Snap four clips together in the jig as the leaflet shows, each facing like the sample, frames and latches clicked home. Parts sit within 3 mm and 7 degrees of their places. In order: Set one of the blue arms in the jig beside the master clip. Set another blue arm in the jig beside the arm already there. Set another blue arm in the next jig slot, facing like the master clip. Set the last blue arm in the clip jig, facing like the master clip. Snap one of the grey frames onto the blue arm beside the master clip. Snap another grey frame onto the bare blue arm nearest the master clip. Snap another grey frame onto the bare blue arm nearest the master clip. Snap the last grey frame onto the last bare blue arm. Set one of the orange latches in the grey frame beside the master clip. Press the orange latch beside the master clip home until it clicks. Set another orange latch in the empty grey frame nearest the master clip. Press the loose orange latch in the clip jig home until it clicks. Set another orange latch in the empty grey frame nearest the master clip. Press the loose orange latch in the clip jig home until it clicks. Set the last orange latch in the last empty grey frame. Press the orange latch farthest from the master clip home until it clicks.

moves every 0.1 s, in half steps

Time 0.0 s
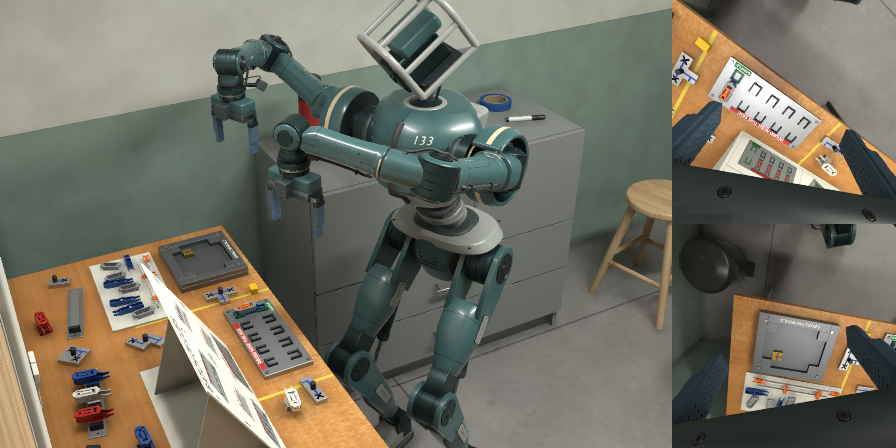C530 R433713720500600500576500435110e453677790 L474721630501600500576500435110e543680604

hold
L507502498
L518504496
L540508489
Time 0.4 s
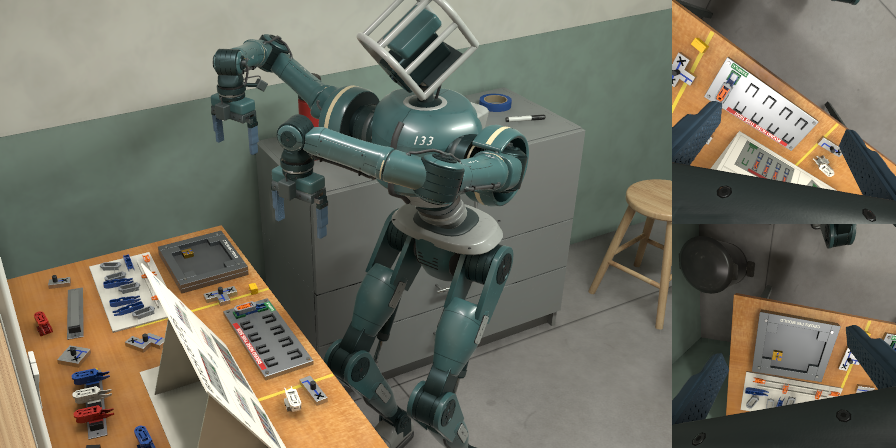C530 R433713720500600500576500435110e453677790 L477721629500600500576500435110e545680603

L563512480
L586516474
L605520470
L615522466
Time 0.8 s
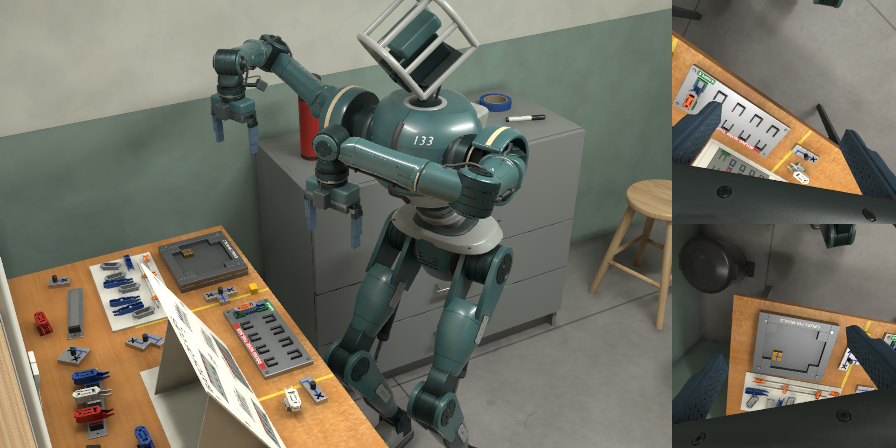C530 R433713720500600500576500435110e453677790 L497725624500600500576500435110e561683593

L619522465
L619522467e619518472
L619522465e624522482
L619522465e626526493
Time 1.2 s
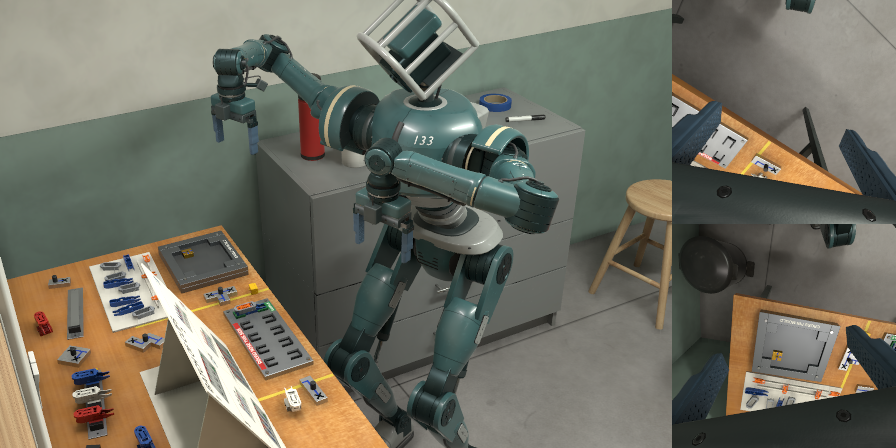C530 R433713720500600500576500435110e453677790 L522730616500600500576500435110e587688586

L619524465e630528505
L619522467
L619522467
L619524465
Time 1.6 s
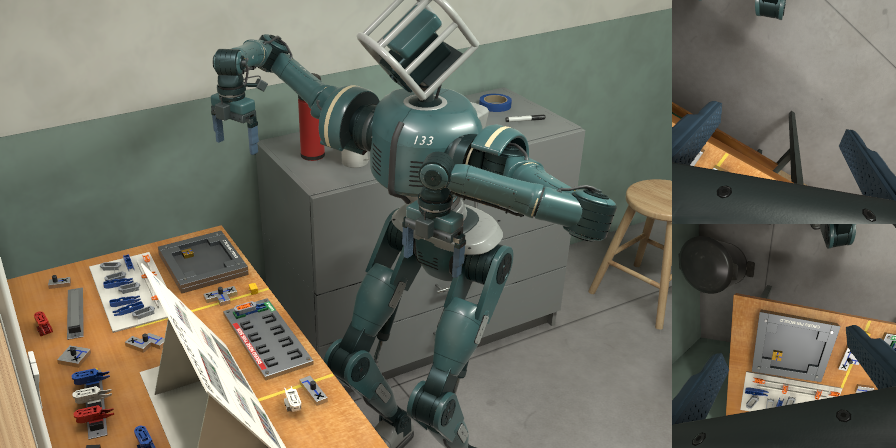C530 R433713720500600500576500435110e453677790 L544734610500600500576500435110e616695590

L618524463
L618522465
L617522466
L607520469
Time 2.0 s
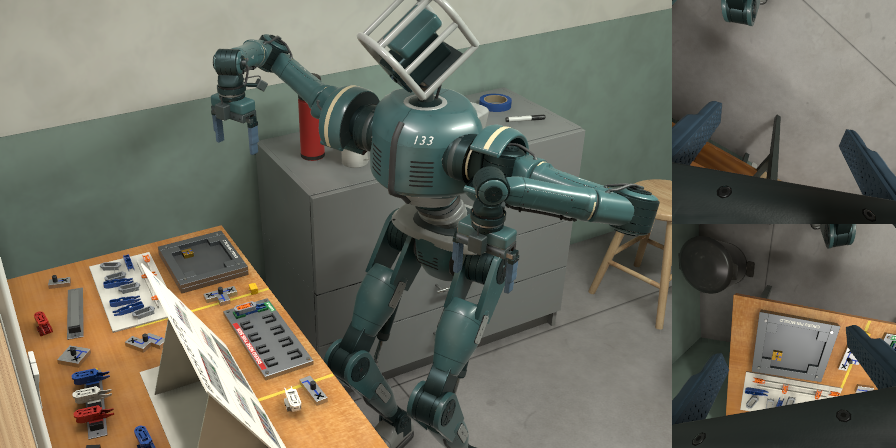C530 R434713720500600500576500435110e453677790 L573740601500600500576500435110e643702606

L593516473
L570512479e547518564
L543508486e524516539
L522504493
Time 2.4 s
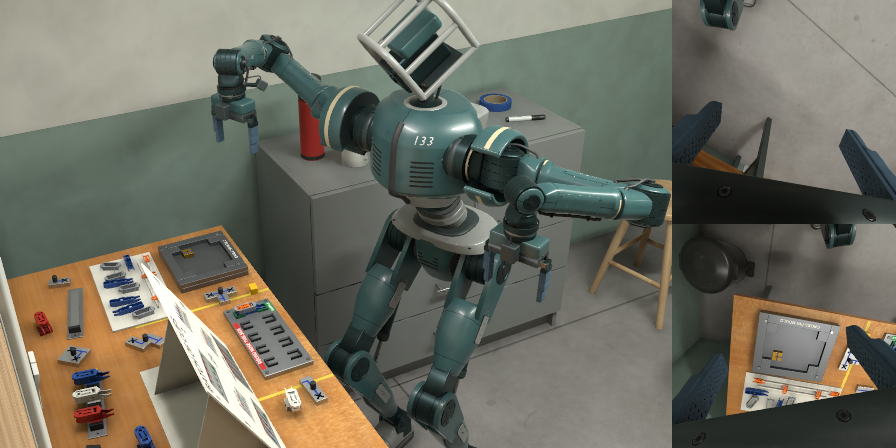C530 R434713720500600500576500435110e453677790 L586742597500600500576500435110e654706620

L508502496
hold
hold
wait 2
R498504499498504499500
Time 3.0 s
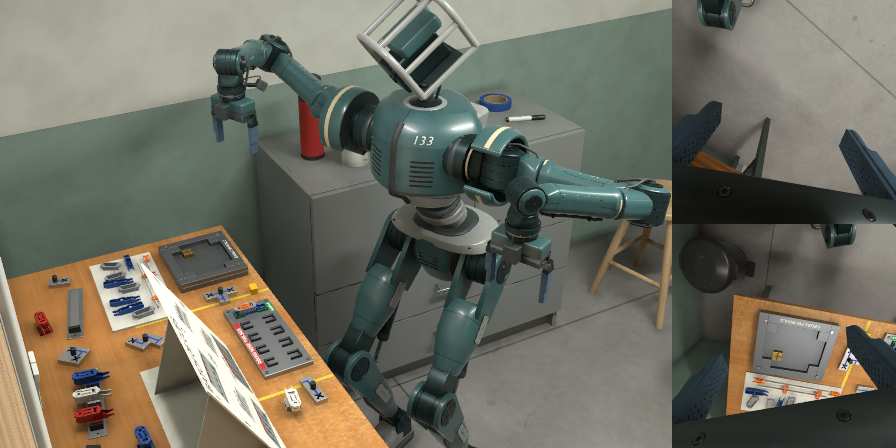C530 R433713720500600500576500435110e453677790 L586742597501600500576500435110e655707621

R494508498495510496500e492520504
R491514495492518493500e486534503
R489520490489524490500e482544502
R487526483486528486500e478554496
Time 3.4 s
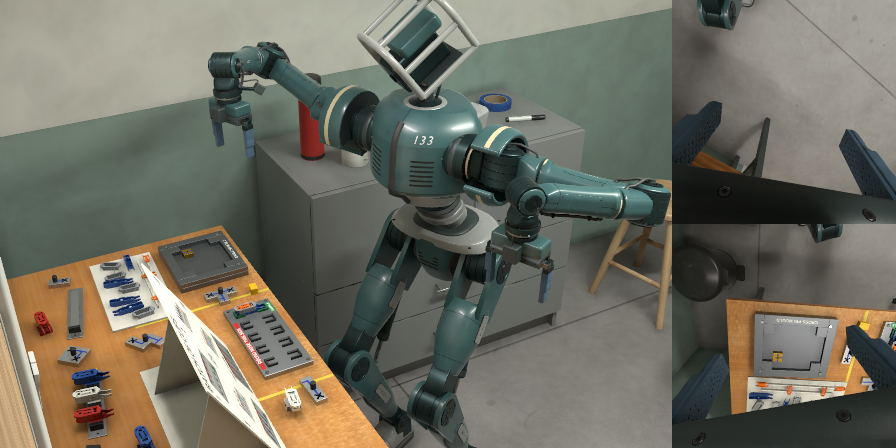C530 R432716719505600494568492427110e450684790 L586742597501600500576500435110e655706621

R486532474487532483500e471566491
R488536464489532479500e465570481
R493538450489534477500e458574470
R498538437493532478500e457572454
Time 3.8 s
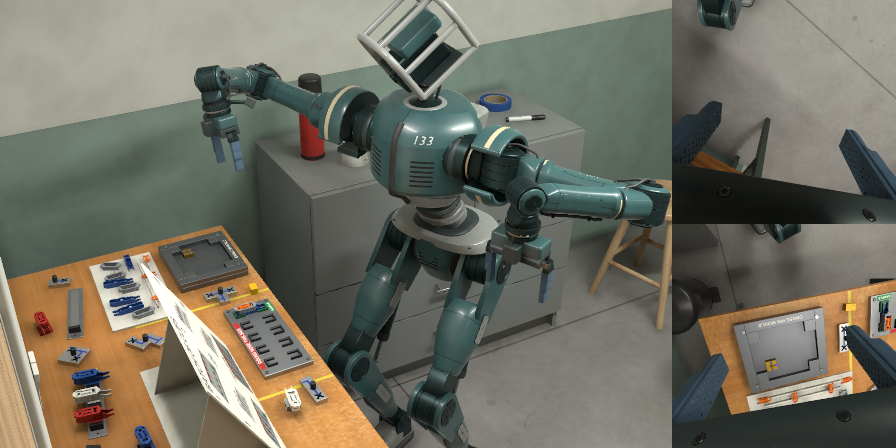C530 R429724711517597482545476414110e443699786 L586742597501600500576500435110e655707621

R503536422498530478500e453566438 Le501498498
R509532412502530477500e451556424
R519526403507526481500e453542412
R527518399511524487500e456530399
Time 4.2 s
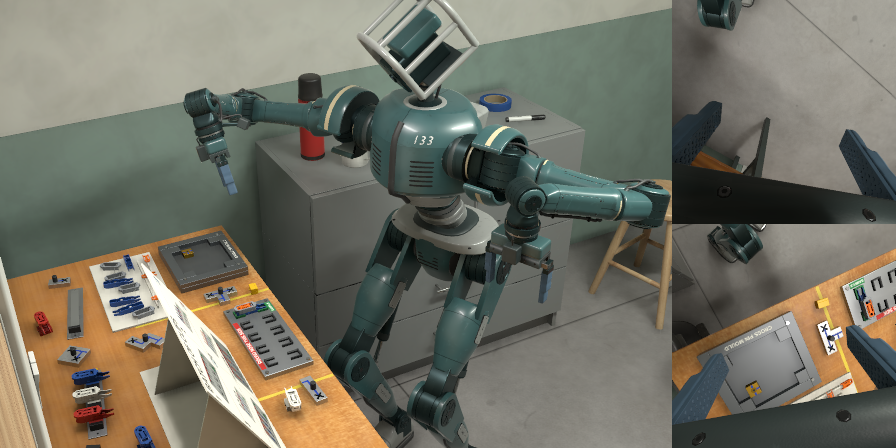C530 R431731693528594479522473406110e432711770 L586742597501600500576499435110e655707620

R534510395514522492500e462510394
R539504399516520497500e470494391
R541498406518518504500e477480394
R540494415519518511500e486466394
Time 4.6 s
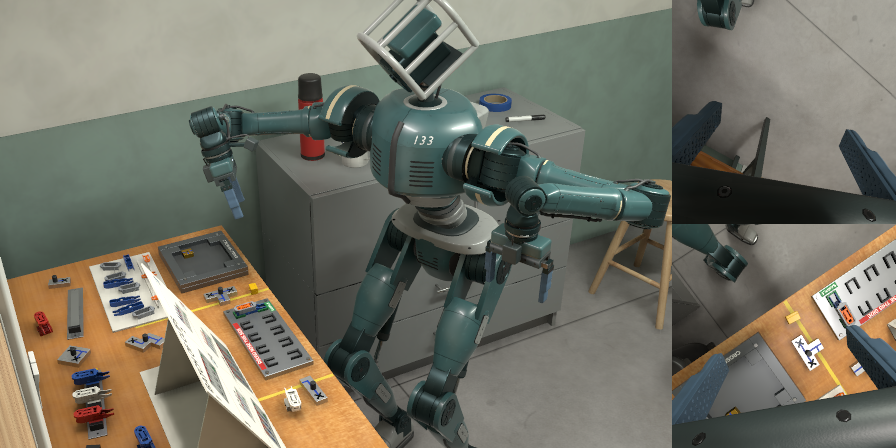C530 R439732671527595487507484401110e425711746 L586742597501600500576499435110e655707620

R537490424517520517500e494458402
R535488434514518520500e501454415 Le502500501
R528488446511518521500e507452430
R523488455509516521500e510456440 Le504494501
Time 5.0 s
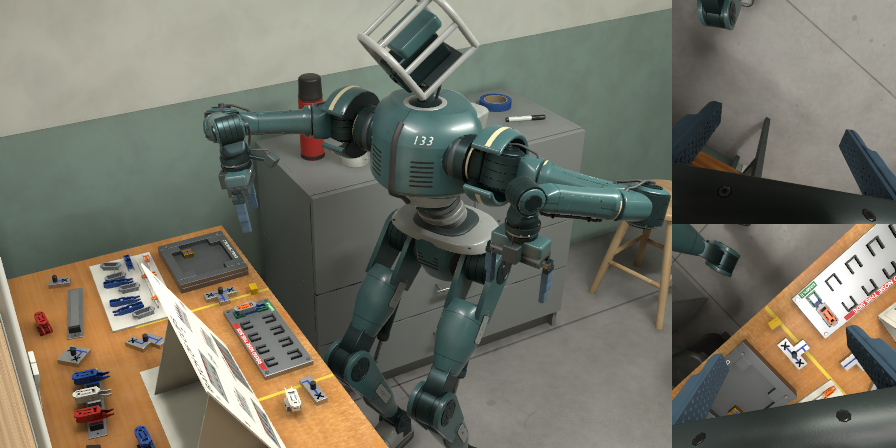C530 R445730657514599495496496400110e425701727 L586742597501600500576500435110e655708620

R517490466506514517500e512460451
R513492475505510515500e510468467
R507494486503506510500
R503496492500504504500
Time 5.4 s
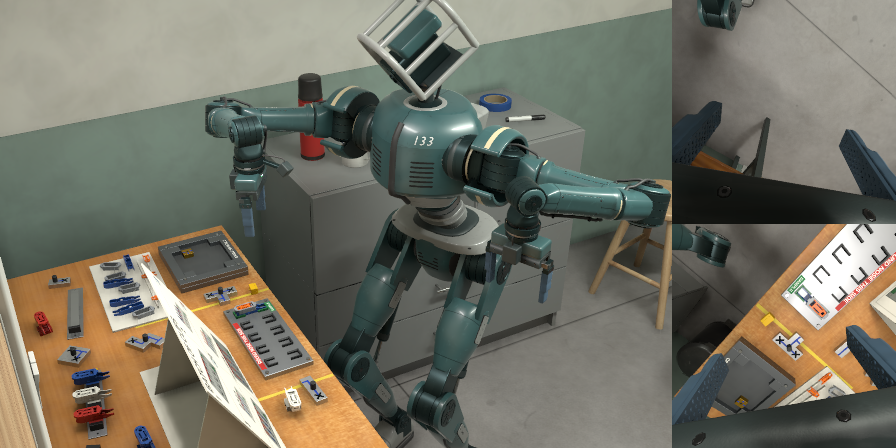C530 R449728650501600500486500401110e427694719 L586742597501600500576500435110e655707621

R501500496499502502500
hold
hold
hold
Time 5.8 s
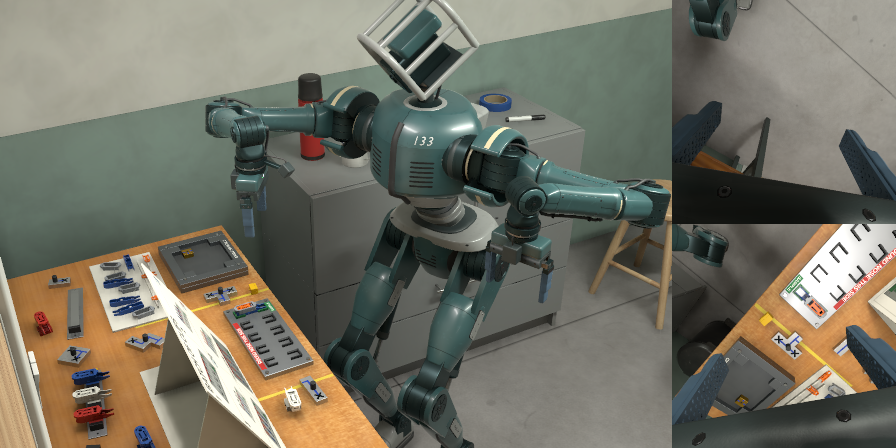C530 R449728650500600500485500401110e428694718 L586742597501600500576500435110e655707621

B502500499
B511499494
B524497487
R496502499 B538496479
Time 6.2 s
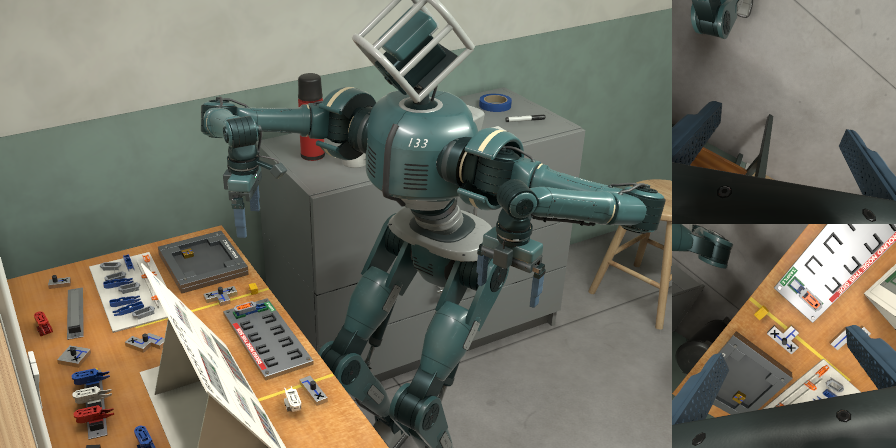C530 R443728648500600500483500401110e424694717 L579742592500600500574500433110e650707616

B550495473
B557494468
B560493467
B560492467
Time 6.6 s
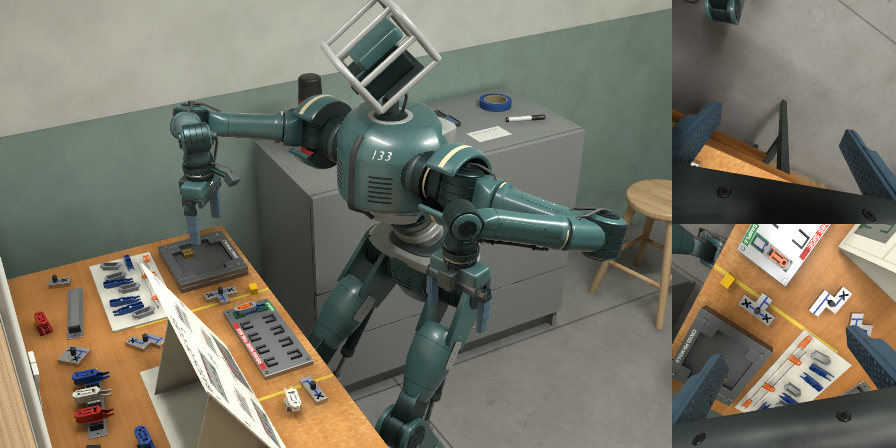C530 R419728642500600500474500404110e408694714 L549742573501600500568500426110e623707591

B555493469
B547494473
B536496479
B523498487
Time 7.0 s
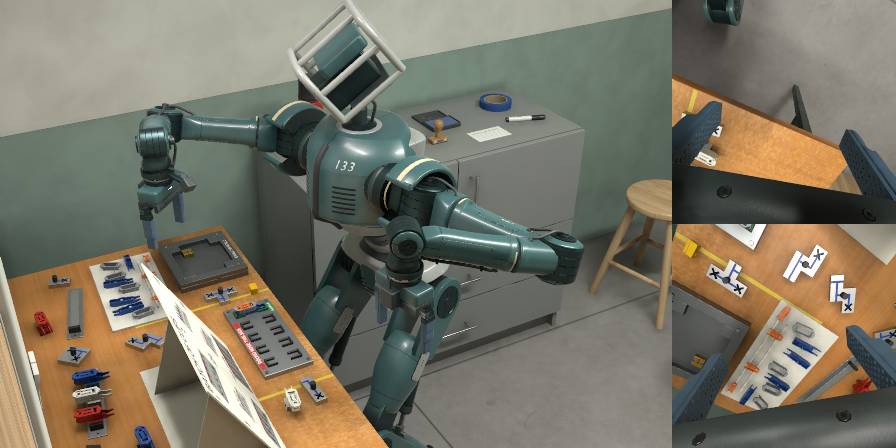C530 R400728639500600500466500406110e393694711 L524742561501600500562500422110e598707572

B509499495
hold
hold
hold
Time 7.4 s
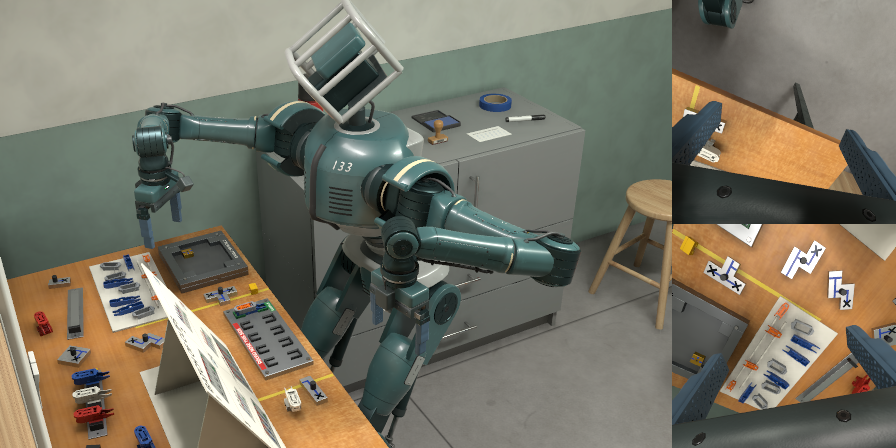C530 R399728640500600500466500406110e392694711 L523742561501600500562500421110e595707570

hold
hold
hold
R495506507500500500460
R487514518500502500460e500496524
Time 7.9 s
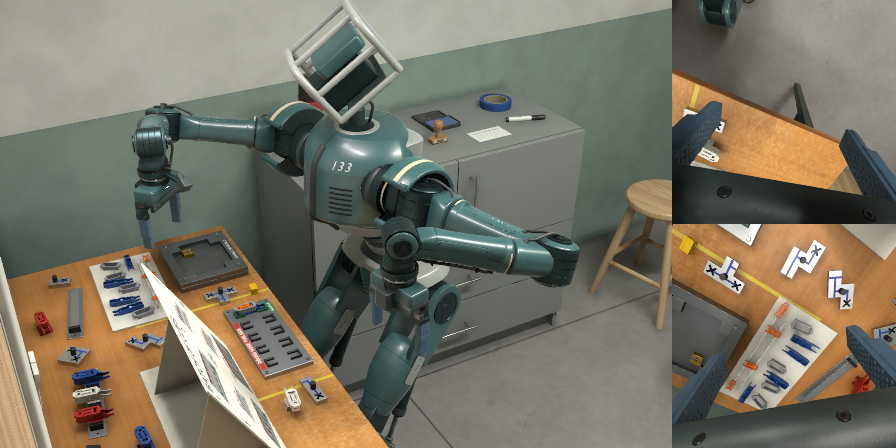C530 R399728640500600500466500406106e392694712 L523742560501600500562500421110e595707570

R474526534500512500460e501494545
R462536551500522500460e501508559
R449550565500532500460e503524573
R439560578500540500460e508528580
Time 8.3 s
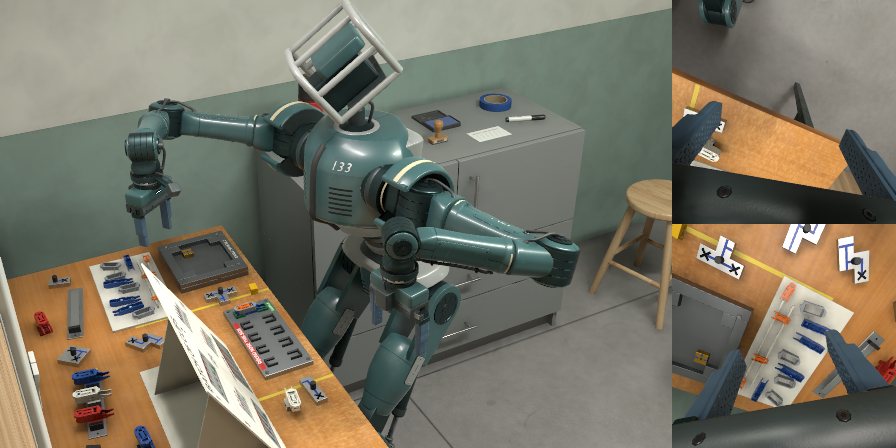C530 R391736650500600500452500412070e392696724 L523742560501600500562500421110e595707570

R436562583500544498460
R436562583500544500460
R437564581502544500467
R439564582502546500500
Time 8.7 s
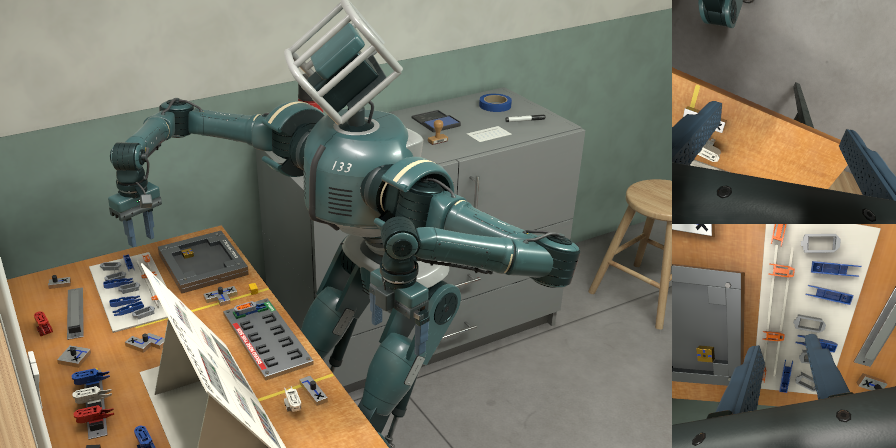C530 R377750669500600500426500432034e395702741 L523742560501600500562500421110e595707570

R439568580502546500500
R442568576500542500500
R452566561500532500500
R465560545500520502500
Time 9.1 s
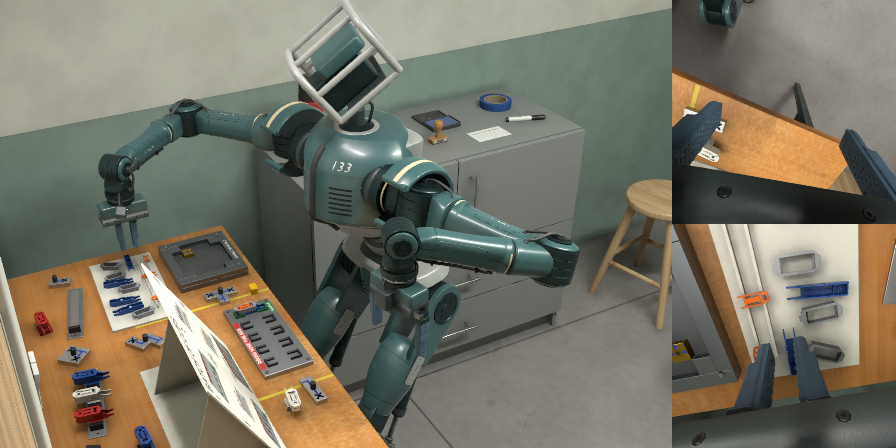C530 R366764685501600501409501458019e400707751 L523742561501600500562500421110e595707570

R480544525500508502500
R492528511
R498516502
hold
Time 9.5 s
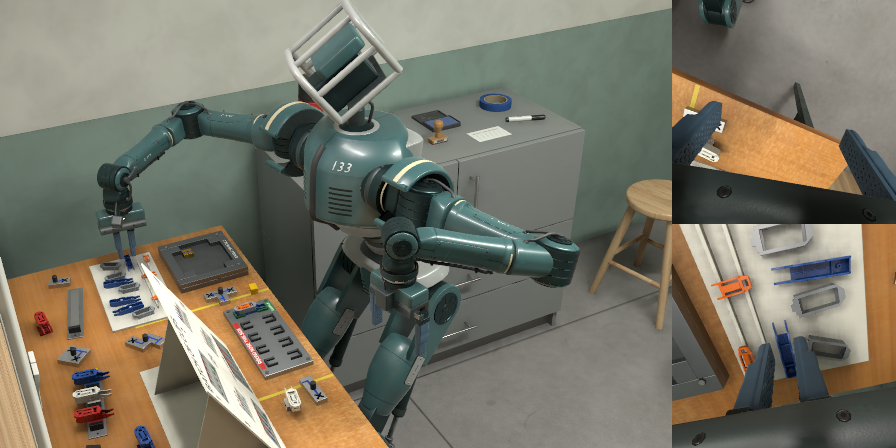C530 R363772688500600501408500461019e401708752 L523742560501600500562500421110e595707570

hold
R500500500
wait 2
R500506500
R502512502
R502522502
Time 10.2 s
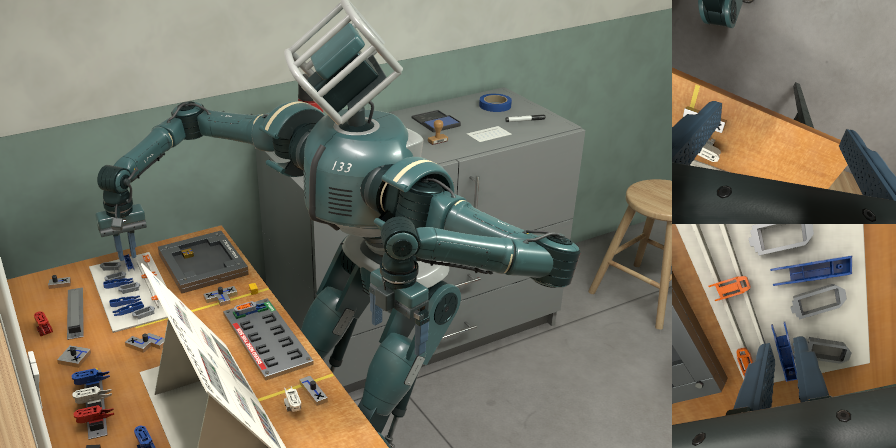C530 R363773688500600501408500461019e401709752 L523742560501600500562500421110e595707570

R502528502
R500526502
R500520500
R500514500
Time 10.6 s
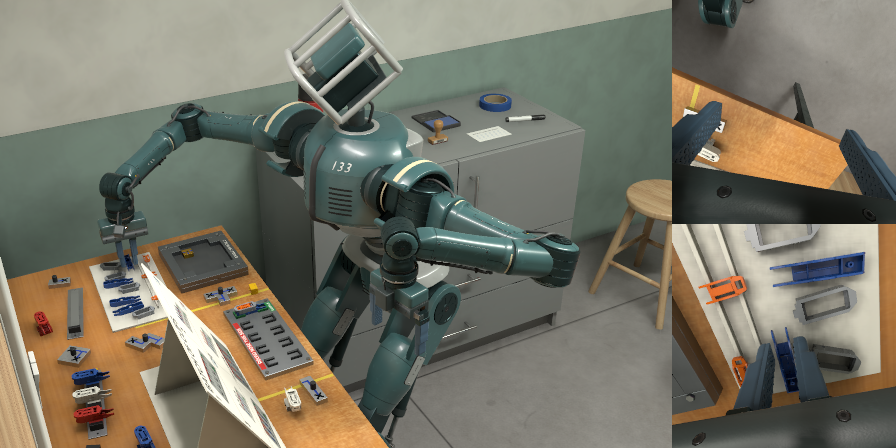C530 R363778689500600501408500461019e401710752 L523742560501600500562500421110e595707570

R500510500
R500506500
hold
hold
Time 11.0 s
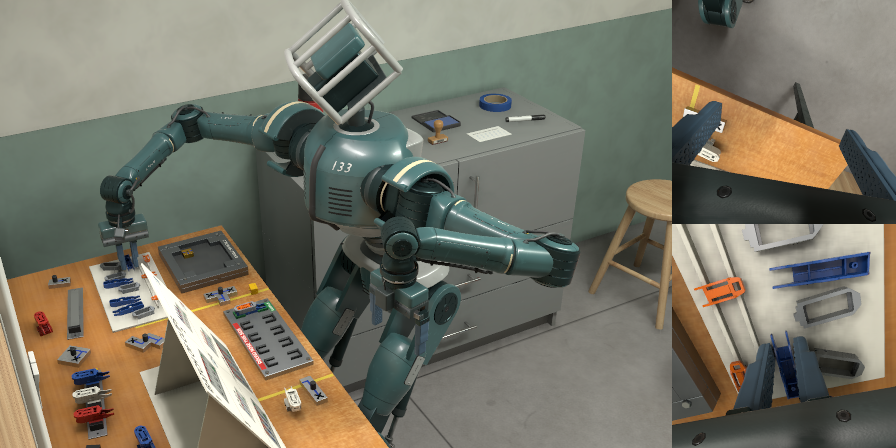C530 R363780689500600501408500461019e401711752 L523742560501600500562500421110e595707570

R500500500500500500493
hold
hold
hold
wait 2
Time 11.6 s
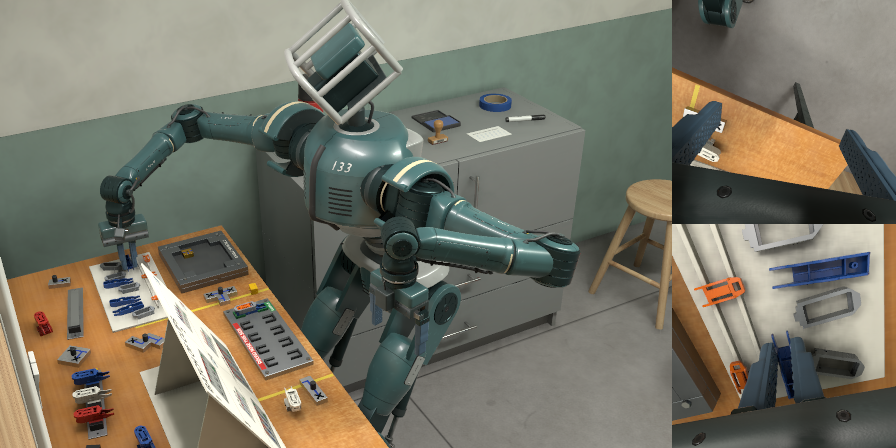C530 R363780689500600501408500461014e401711752 L523742560501600500562500421110e595707570

R500486500
R502472498
R509456493
R520450489500496500500
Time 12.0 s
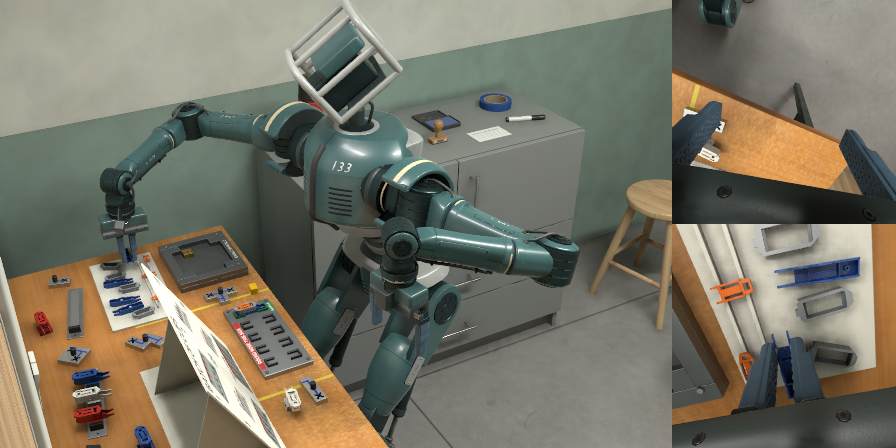C530 R364773688500600501408500461014e401709752 L523742560501600500562500421110e595707570

R536454479500488500500
R549462469500478500500
R570472456500464500500
R585482447500452500500
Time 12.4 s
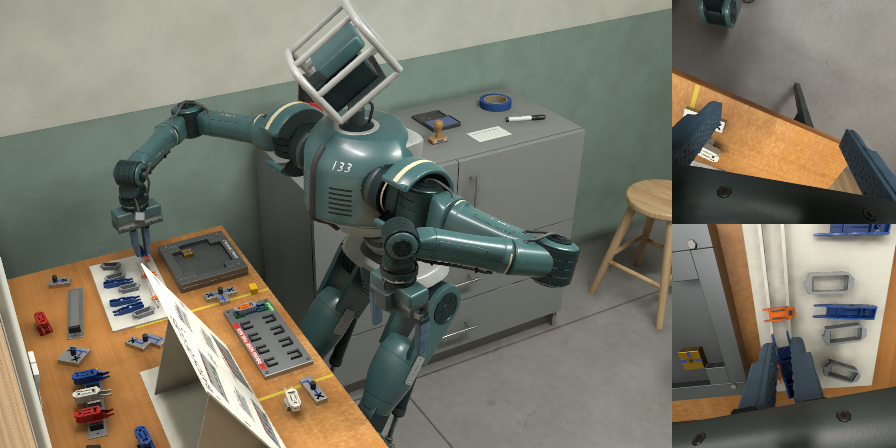C530 R377766680499600500418500442014e401708752 L523742560501600500562500421110e595707570

R599490438500444498500e482496463
R610496432500438498500e477498452
R612500430500434498500e474500435
R614500431500434498500
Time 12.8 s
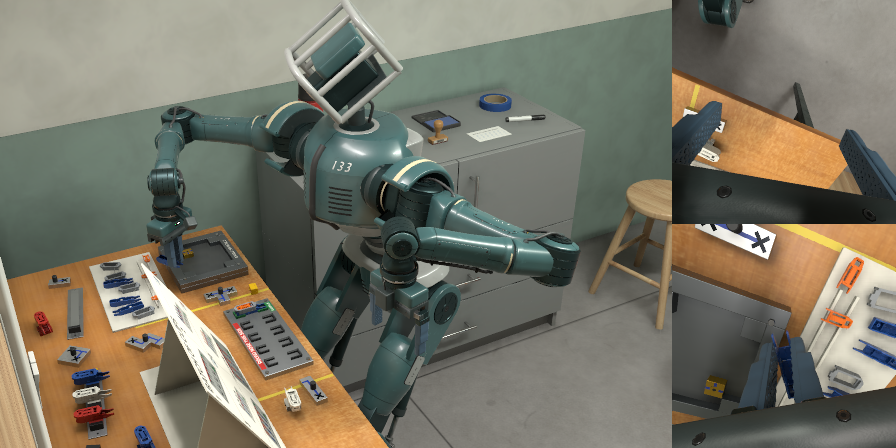C530 R400765665500600501453501411014e396708741 L523742560501600500562500421110e595707570

R612500430498434500500
R614500429498434500500
R614500429498436498500
R614500429500434498500e493504375
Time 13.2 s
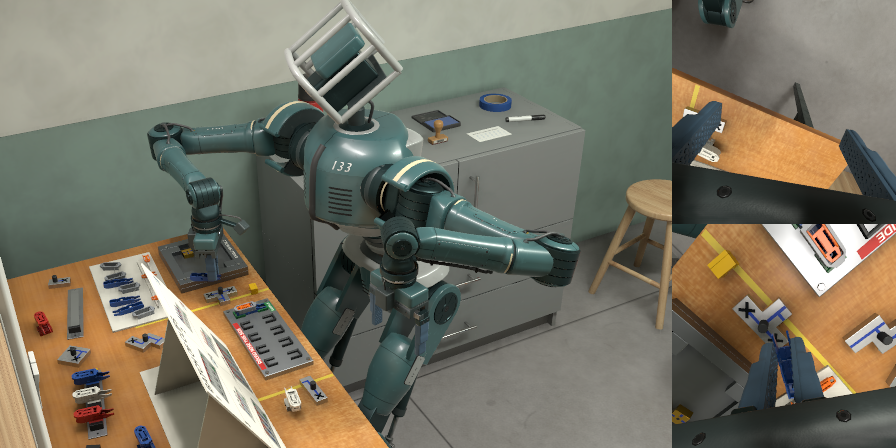C530 R424765649500600500501500400014e391709719 L523742560501600500562500421110e595707570

R612502430500434498500e507502367
R610504432498438500500e518500369
R599508438498454500500e526508385
R583514448498472498500e529512407
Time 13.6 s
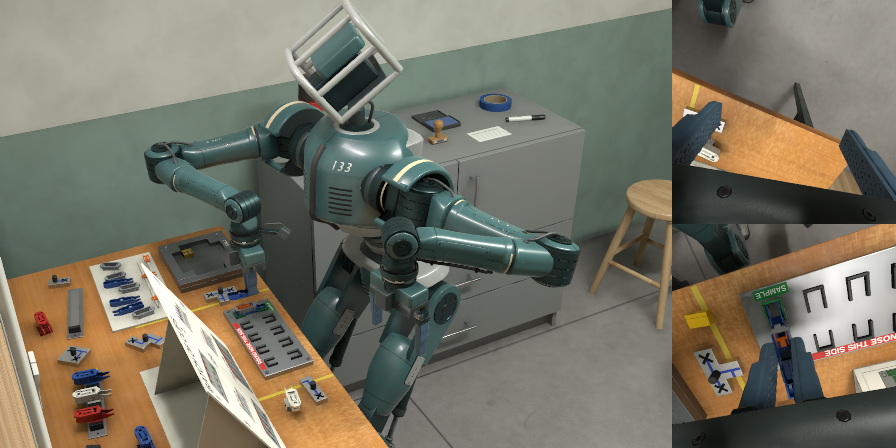C530 R447766635500600500540500409014e394710692 L523742560501600500562500421110e595707570

R554518466498488498500
R527518482
R509512493500500500500
R502506498
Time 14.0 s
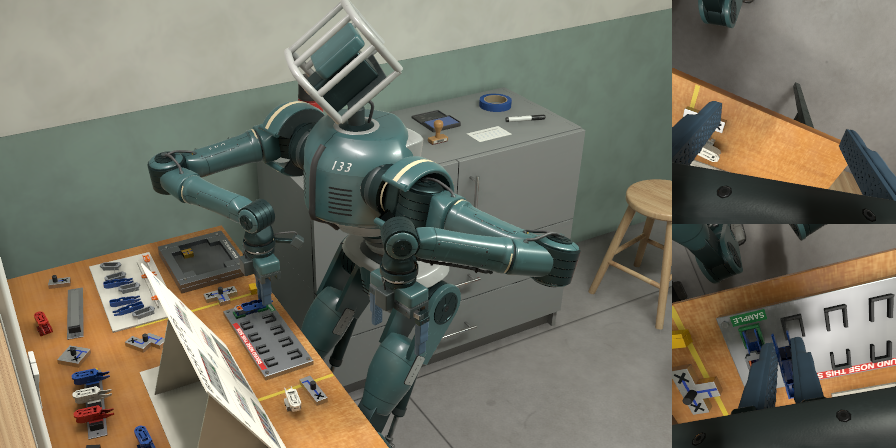C530 R452769631500600500543500410014e398712683 L523742560501600500562500421110e595707570

hold
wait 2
R500506498
R501514494
R502524488
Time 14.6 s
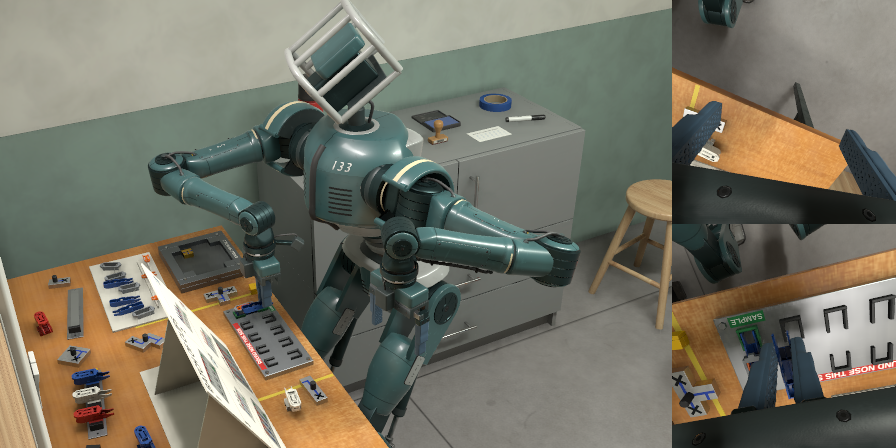C530 R452771630500600500543500410014e398713682 L523742560501600500562500421110e595707570

R500530486
R500528490
R501524494
R501518496
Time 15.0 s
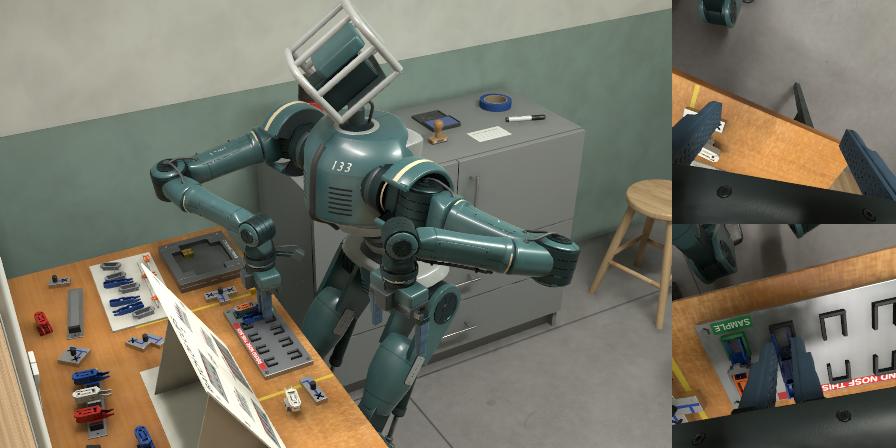C530 R452777628500600500543500410014e399716681 L523742560501600500562500421110e595707570

R500512498
R500506500
R500502500502500500510
hold
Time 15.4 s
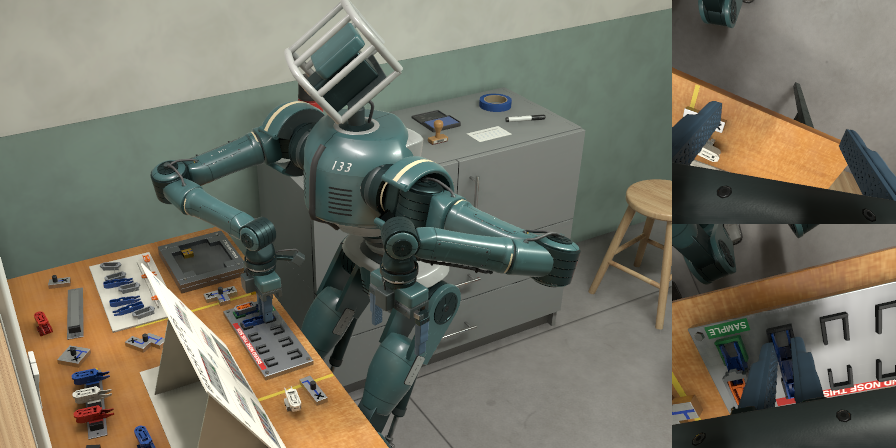C530 R452778628500600501543501410019e399717680 L523742560501600500562500421110e595707570

R500500500
hold
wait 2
R500488500
R498472502
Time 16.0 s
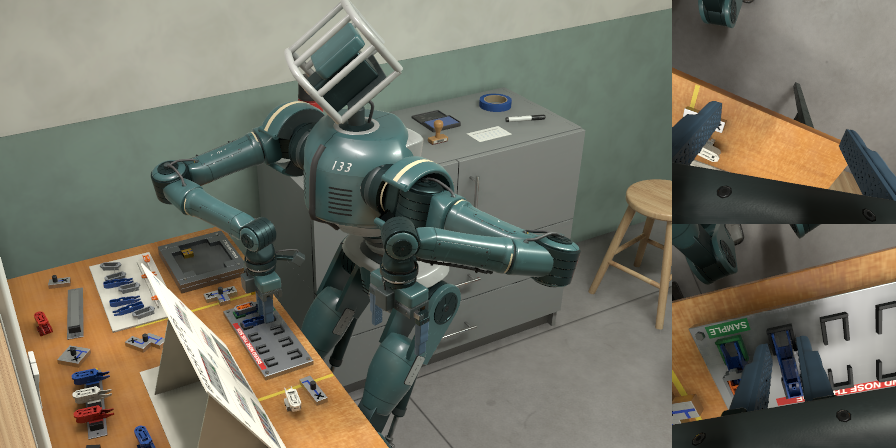C530 R452778628500600501543501410024e399717680 L523742560501600500562500421110e595707570

R487460504
R473456506
R454460511
R434470518500502500500
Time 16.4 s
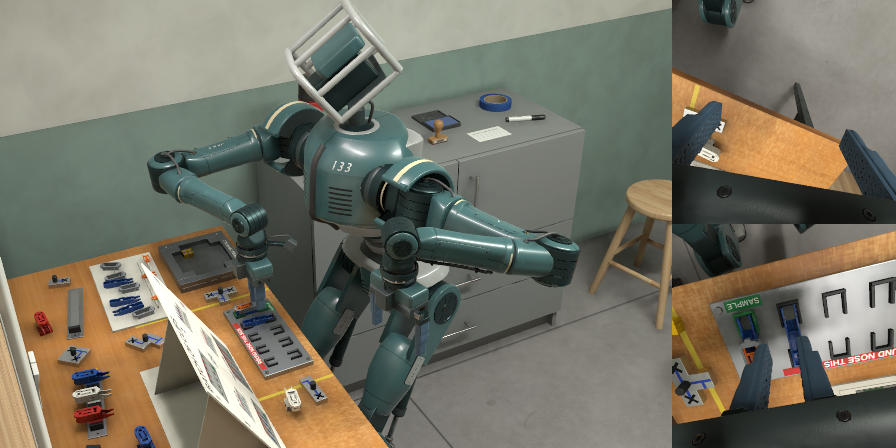C530 R448770629500600501543501410024e397712685 L523742560501600500562500421110e595707570

R411480523500504500500
R395486526500504500500
R382492530500504502500
R375498533500504502500
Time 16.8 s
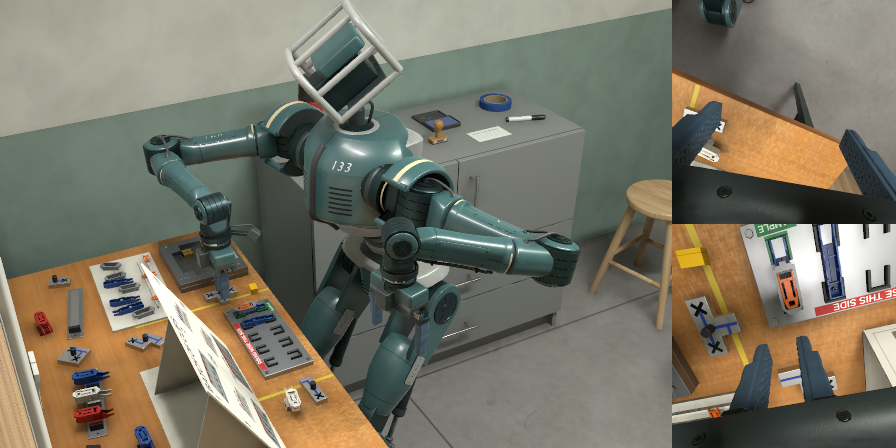C530 R425765636500600501541501409024e392709702 L523742560501600500562500421110e595707570

R371502533502506500500
R373502533502506500500
R371502533500504502500
R371502533500504502500
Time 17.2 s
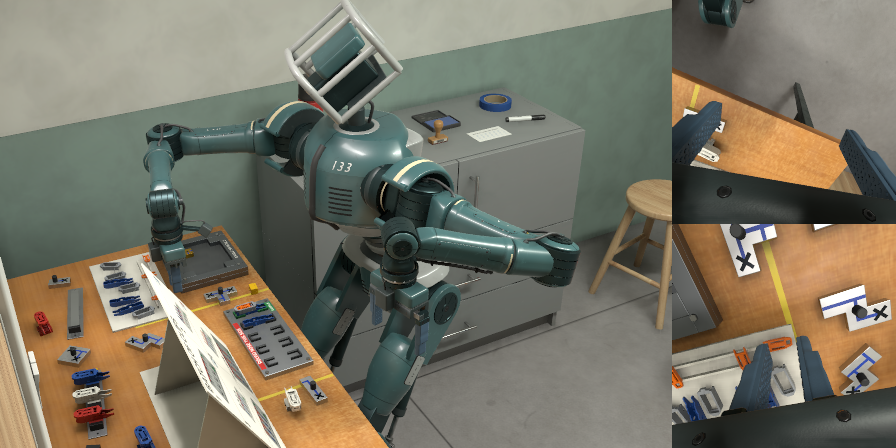C530 R397765643501600501537501407024e391708718 L523742560501600500562500421110e595707570

R378506532500504502500
R384512528500504502500
R405522524500504502500
R428530519
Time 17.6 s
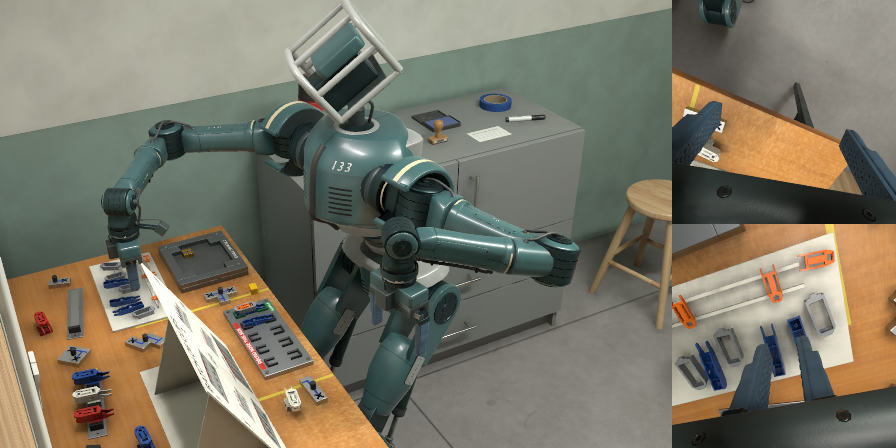C530 R375767650501600501535501406024e391709722 L523742560501600500562500421110e595707570

R458532512
R481528505
R494516499
hold
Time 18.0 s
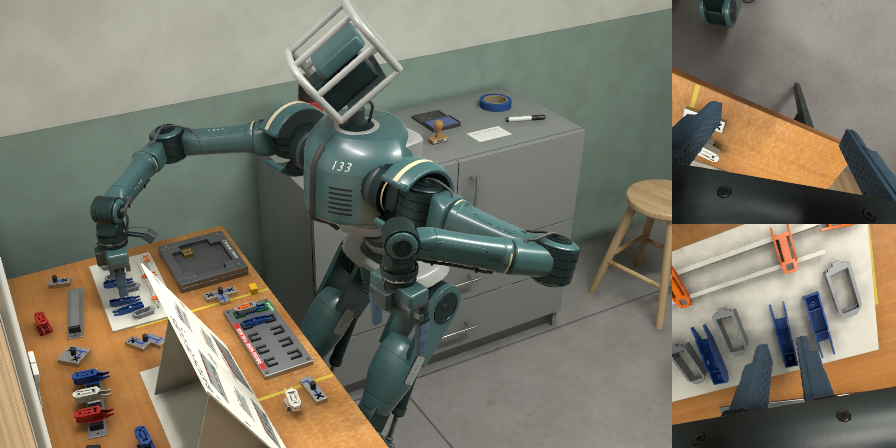C530 R367774652500600501534501406024e391712722 L523742560501600500562500421110e595707570

R502502500
hold
R500500500
hold
R500502500
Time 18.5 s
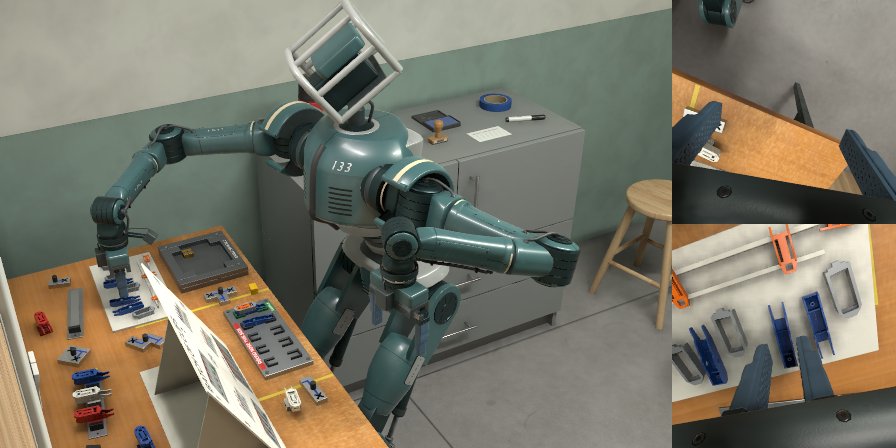C530 R367774652500600501534501406024e391712722 L523742560501600500562500421110e595707570

R500508500
R500518500
R500524500
R500526500
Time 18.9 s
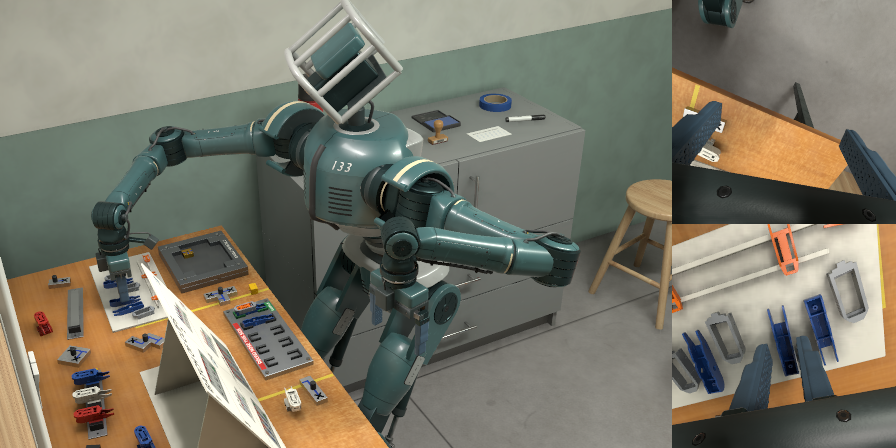C530 R367778652500600501534501406024e392713722 L523742560501600500562500421110e595707570

R500522500
R500516500
R500508500
R500504500
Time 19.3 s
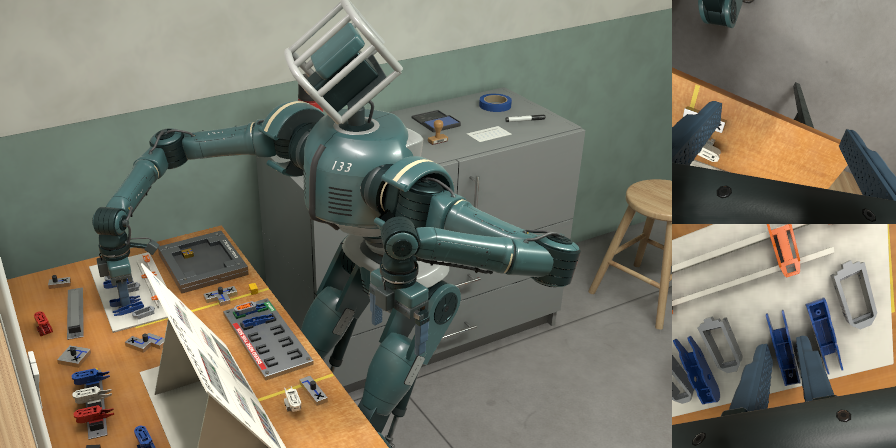C530 R367781652500600501534501406024e392714722 L523742560501600500562500421110e595707570

hold
hold
R500500500500500500488
hold
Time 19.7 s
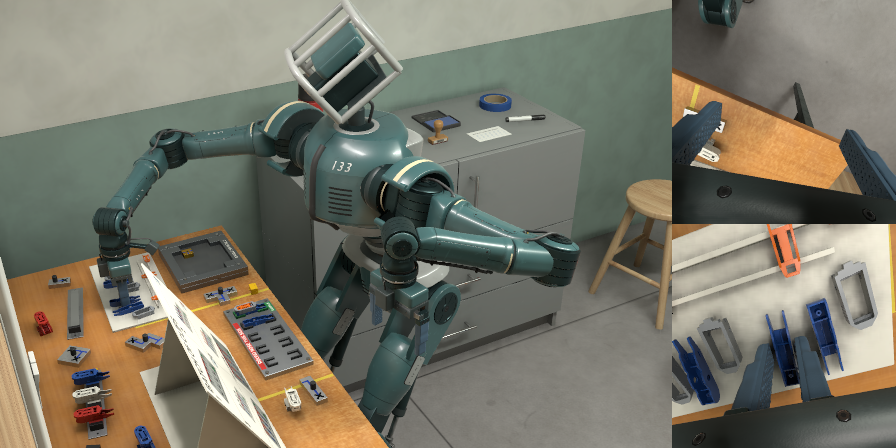C530 R367781652500600501534501406017e392715722 L523742560501600500562500421110e595707570

hold
hold
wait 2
R500488500e498486500
R500474500
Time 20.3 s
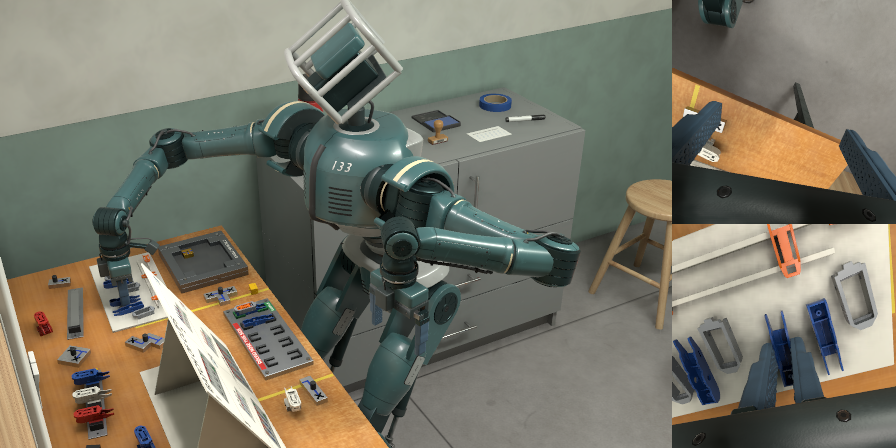C530 R367780652500600501534501406014e392713722 L523742561501600500562500421110e595707570

R507460497
R517452493
R532452487
R547460481500498500500
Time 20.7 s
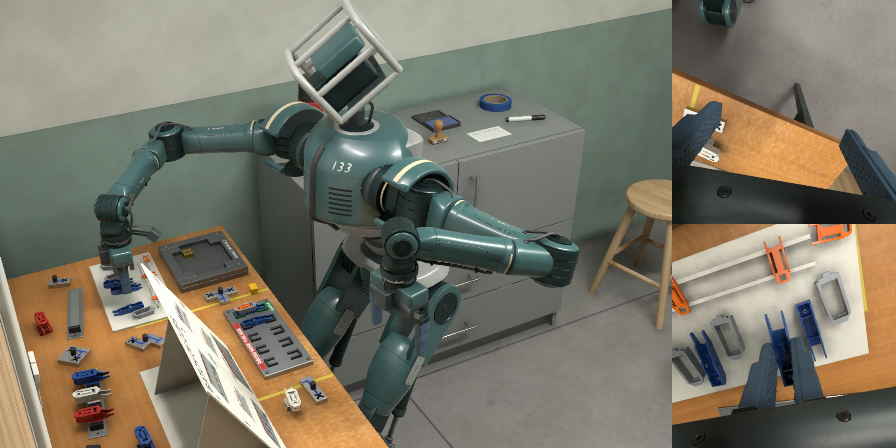C530 R371771651500600501534501406014e391710722 L523742560501600500562500421110e595707570

R567470472
R582478466500498500500
R597486461500496498500
R606494456500496498500
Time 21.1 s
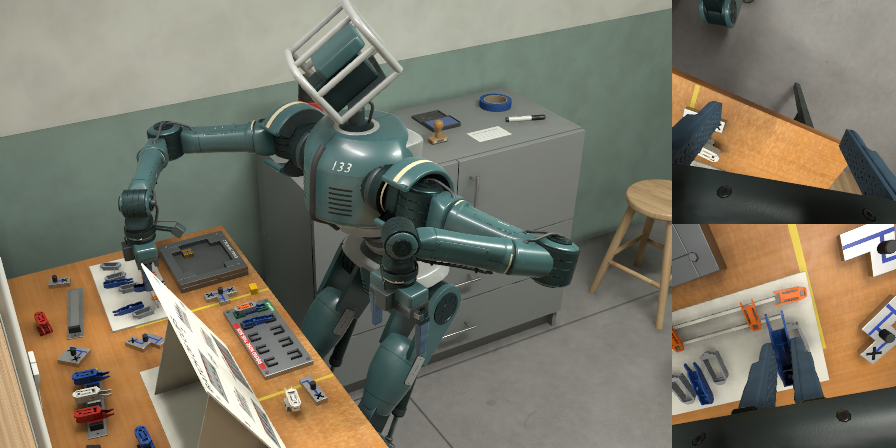C530 R388765643500600501536501407014e391708718 L523742560501600500562500421110e595707570

R615498453500496500500
R617500453500496500500
R617500453500496498500
R617500451500496498500
